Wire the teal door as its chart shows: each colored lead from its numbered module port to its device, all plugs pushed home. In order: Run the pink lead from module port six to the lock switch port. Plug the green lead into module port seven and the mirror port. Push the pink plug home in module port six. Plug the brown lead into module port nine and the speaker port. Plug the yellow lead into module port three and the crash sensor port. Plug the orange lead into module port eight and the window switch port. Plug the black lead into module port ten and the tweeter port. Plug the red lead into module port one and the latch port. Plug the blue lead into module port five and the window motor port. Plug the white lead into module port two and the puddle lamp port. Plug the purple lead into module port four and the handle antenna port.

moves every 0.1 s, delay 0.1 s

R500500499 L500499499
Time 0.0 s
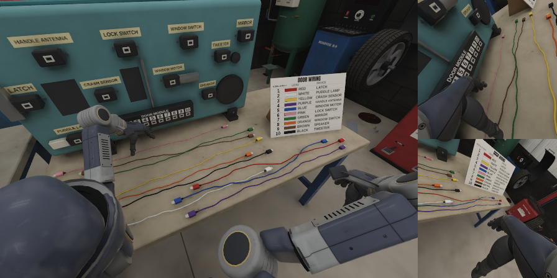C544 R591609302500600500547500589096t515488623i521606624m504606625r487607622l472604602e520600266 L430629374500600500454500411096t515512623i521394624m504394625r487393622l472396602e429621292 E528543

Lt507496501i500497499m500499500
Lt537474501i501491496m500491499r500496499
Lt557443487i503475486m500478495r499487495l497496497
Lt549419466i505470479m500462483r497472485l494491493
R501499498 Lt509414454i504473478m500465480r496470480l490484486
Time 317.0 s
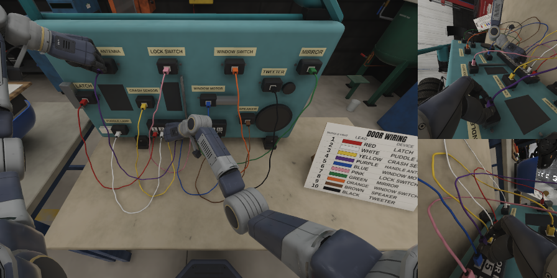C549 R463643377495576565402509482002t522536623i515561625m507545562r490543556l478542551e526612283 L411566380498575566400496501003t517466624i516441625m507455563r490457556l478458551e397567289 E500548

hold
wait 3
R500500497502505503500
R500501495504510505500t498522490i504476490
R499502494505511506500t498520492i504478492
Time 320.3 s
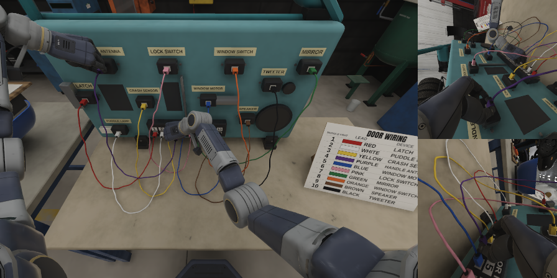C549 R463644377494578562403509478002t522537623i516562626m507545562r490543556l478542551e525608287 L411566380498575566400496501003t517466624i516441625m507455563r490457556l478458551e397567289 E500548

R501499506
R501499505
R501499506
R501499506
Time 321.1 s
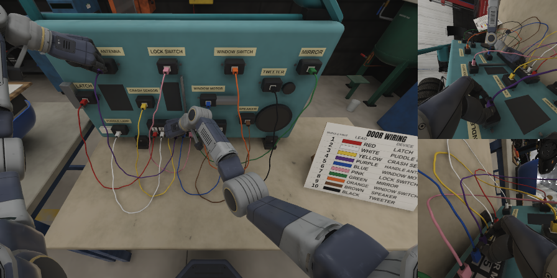C549 R463644381493579561404510476001t524538622i516563626m507545562r490543556l478542551e525603291 L411566380498575566400496501003t517466624i516441625m507455563r490457556l478458551e397567290 E500548

R502498503499497497500t496520491i503476490m500500501
R503498504497494494500t497525488i504471487
R504498506498495496500t497525488i506471487
R504498507i506470487
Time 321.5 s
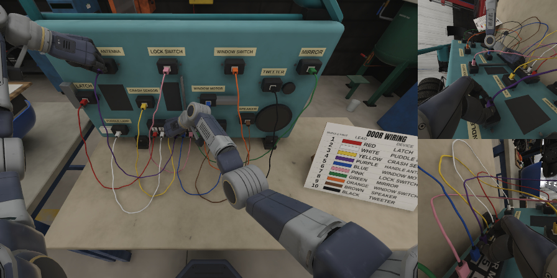C549 R463644382493581558406514469000t525539621i515563626m507545563r490543556l478542551e524597295 L411566380498575566400496501003t517466624i516441625m507455563r490457556l478458551e397567290 E500548

R504499507
R505499508
R505499508t494521490i506469486m500500499
R505499508501501499500
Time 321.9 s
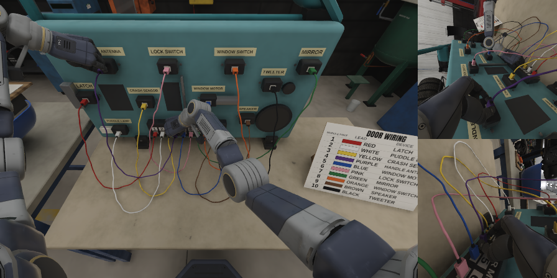C549 R463643383493582557406514468000t527542621i515564626m507545563r490543556l478542551e524594297 L411566381498575566400496501003t517466624i516441625m507455563r490457556l478458551e397567290 E500548

R505499508501501498500t492520491i506468486
R505500507502501498500
R505500507502502500500t492519492i506467485
R505500507502502501500
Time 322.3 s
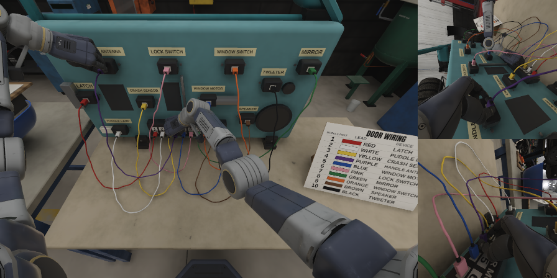C549 R463643384494582557406515468000t527542621i515564626m507545562r490543556l478542551e524593298 L411566381498575566400496501003t517466624i516441625m507455563r490457556l478458551e397567290 E500548

hold
R504499507502501501500
hold
hold
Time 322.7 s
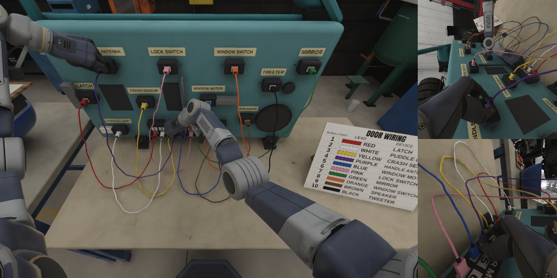C549 R463643384493582557406514468000t527542621i516564626m507545562r490543556l478542551e524594297 L411566381497575566400496501003t517466624i516441625m507455563r490457556l478458551e397567290 E500548

R504499503501500497500
R504499500501499494500
R505499501
R505499504
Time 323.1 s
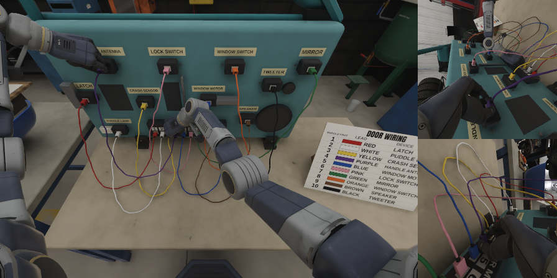C549 R463643383496582557407519467000t526541621i515564626m507545562r490543556l478542551e523593297 L411566380498575566400496501003t517466624i516441625m507455563r490457556l478458551e397567290 E500548

R506499506
R506499507501501499500
R506500508502501497500
R506500509502501496500
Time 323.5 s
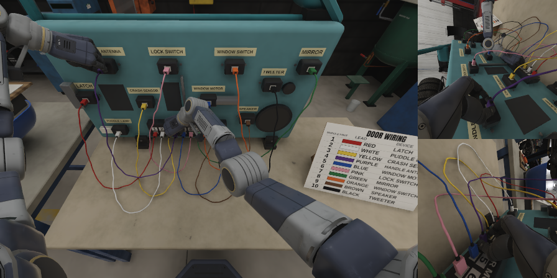C549 R463643383497582557408520466000t527542621i515564626m507545562r490543556l478542551e523590299 L411566381498575566400496501003t517466624i516441625m507455563r490457556l478458551e397567290 E500548

R506500508502501496500
R507500508502501496500
R508501507502501500500
R509500507502501505500
